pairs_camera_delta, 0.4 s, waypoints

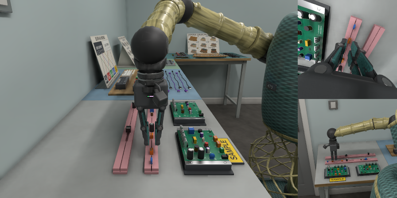R 8 95 547, 3 95 32, -100 2 2, 15. Camera 327, -1 -95 -32

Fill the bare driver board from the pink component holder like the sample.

position x=-1 y=+9 z=+3 rotation rx=-0.2 ry=-0.2 rz=+0.4
